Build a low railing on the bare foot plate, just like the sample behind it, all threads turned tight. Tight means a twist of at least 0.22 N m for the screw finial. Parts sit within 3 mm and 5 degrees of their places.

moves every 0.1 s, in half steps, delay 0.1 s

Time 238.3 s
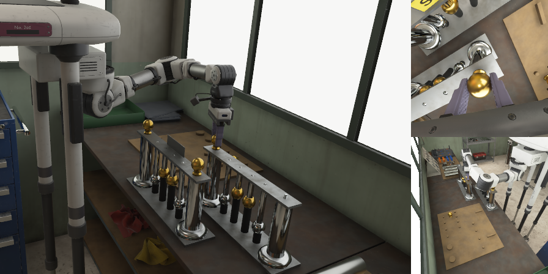C521 R523627567501600500485501599036e472584643

R501500504502610500500
R502500502502602500500
R502500502502566500500
hold
R502500502500504498500
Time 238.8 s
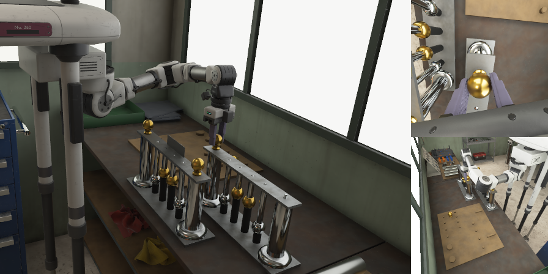C521 R523628567500600500567500575036e474589642

hold
hold
R502500502500498500511
hold
hold
hold
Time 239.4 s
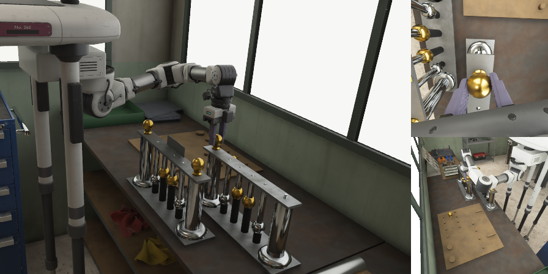C521 R523628567500600500568500573038e474589642

R500500500500492498500
R500500498500456498500
R500500500500416500500
R500500500500396500500
R500500500500394500500
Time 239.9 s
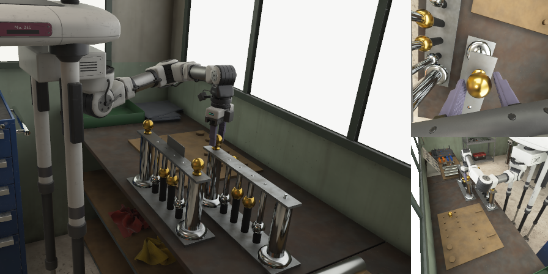C521 R523628568501600500542499591047e473587643

R500500500500394500500
R500502500500392500500
R498500500500392500500
R498500500498392500500
R500500500498394500500
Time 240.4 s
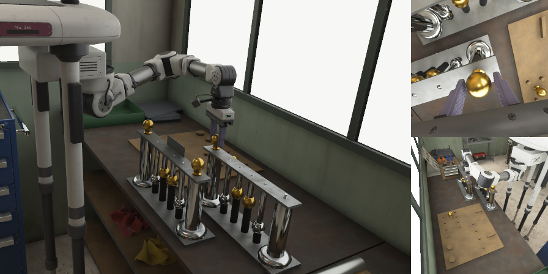C521 R523628567501600501448500586047e471579642

R500500500500394500500
R500500500500392500500
R500500500500392500500e492478497
R500500500500392500500e498492498
R500500498500394500500e500496498
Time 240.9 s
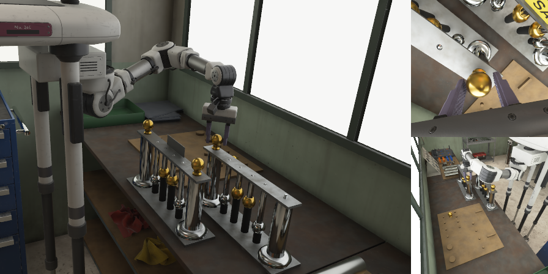C521 R523628567501600500400501505047e469571641

R500500498500394498500e502508502
R500500500500392498500
R500500500500392500500e502508502
R500500500500392500500e502504500
R500500500500394500500e498496500
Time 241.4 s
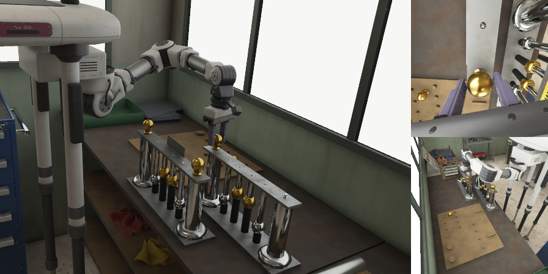C521 R523628567501600500441501420047e469571641

R500500500500394500500e500500500
R500500500500392500500e498496500
R500500500500392500500e502508502
R500500500500392500500e500502502
R500500500500394500500e498494500
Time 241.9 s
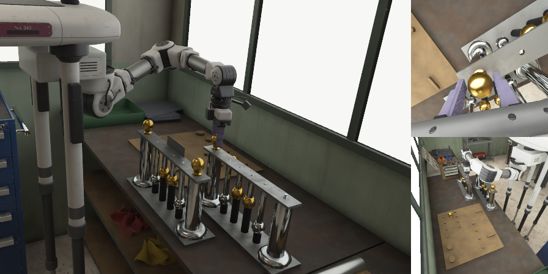C521 R523628567501600500534500406047e469571641

R500500500500392500500e500500500
R500500500500400500500e500498498
R500500500500436500500
R500500500
hold
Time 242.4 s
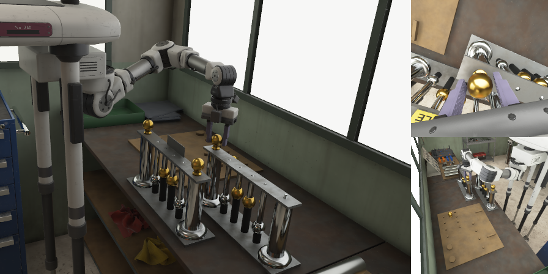C521 R523628567501600500593499464047e468570641

hold
R500500500502500500460
R500500500500500500460
R500500500500500500460
hold
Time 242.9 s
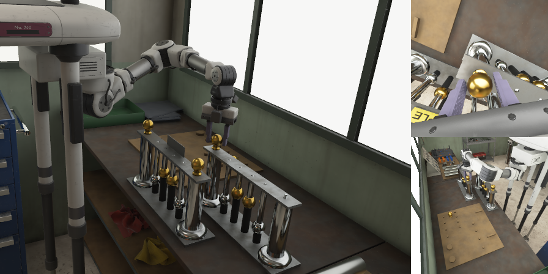C521 R523628567501600500594499465041e468570641

R498500500500500500490
R498500500500500500490
R498500500500508500490
R498500500500544500500
R498500500500584500500
R498500500500604500500
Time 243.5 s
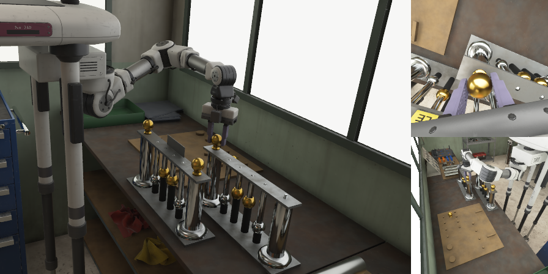C521 R523628567501600500589499454038e469571641

R498500500500608500500e513542504
R498500500500608500500
R498500500500610500500
R498500500500610500500
R498500500500608500500
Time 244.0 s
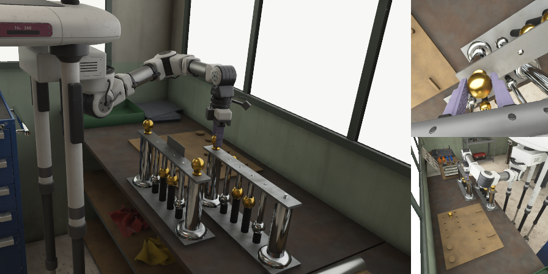C521 R523628567501600500513500401038e471580642

R498500500500608500500
R498500502500610500500e500498498
R498500502500610500500
R498500502502608500500
R498500502502608500500e500494498
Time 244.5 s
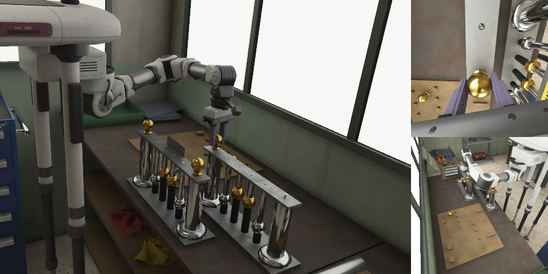C521 R523628567501600500425501434038e472584643

R500500502500608500500e496486499
R500500502500608500500
R500500502502608500500e500500500
R500500502502608500500e498492500
R500500502500608500500
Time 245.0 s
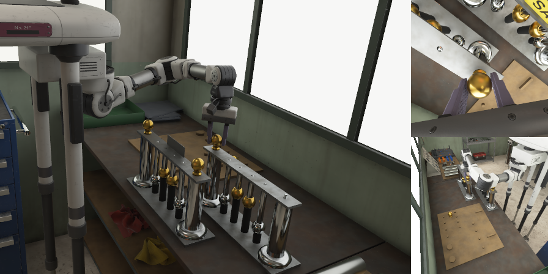C521 R523628567501600500403501526038e473584642

R500500502500608500500e504512499
R500500502500608500500e496490501
R500500502502608500500
R500500502502608500500
R500500502500608500500e500498498
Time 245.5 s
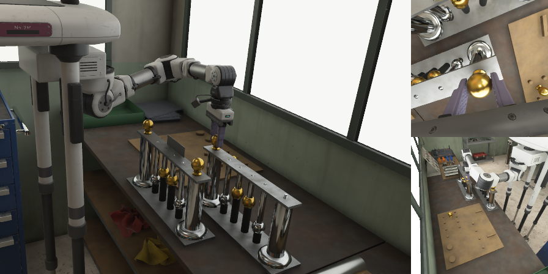C521 R523628567501600500468500595038e472584643

R500500500502606500500e498488500
R500500500502606500500
R500498500502600500500
R500498500502564500500
R500498500500526500500
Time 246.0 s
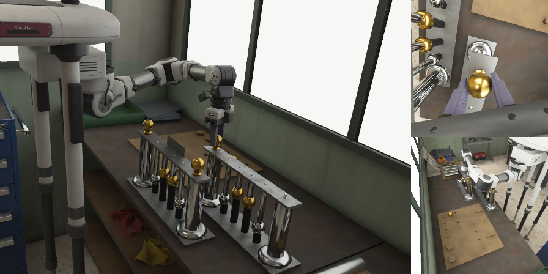C521 R523628567501600500559500580038e473586643

hold
hold
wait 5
R500498500500498500510
R500498500500498500509
hold
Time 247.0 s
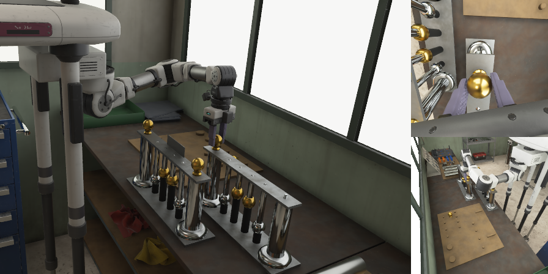C521 R523628567501600500568500574038e474587642

hold
hold
hold
R500500500500478500500
R500500500500436500500
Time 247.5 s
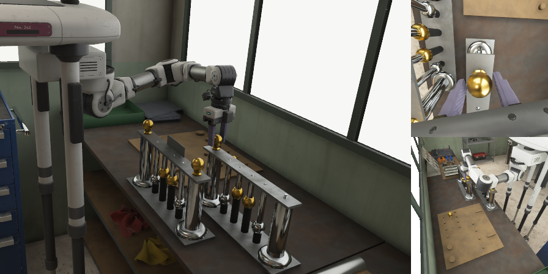C521 R523628567501600500566500575047e474587642

R500500500500404500500
R500500500500394500500
R500500500500392500500
R498500500500392500500
R500500500500394500500
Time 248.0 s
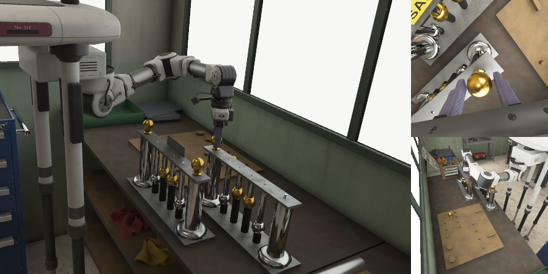C521 R523628567501600500485500599047e472581642

R500500500500394500500
R500500500500392500500
R500500500500392500500
R500500500500392500500e491474496
R500500500500392500500e498494500
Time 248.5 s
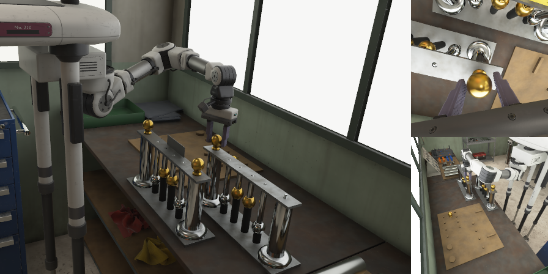C521 R523628567501600500410501543047e469572641

R500500500500394500500e498496500
R500500500500394500500e502508502
R500500500500392500500
R500500500500392498500e498496500
R500500500500392498500e500504502
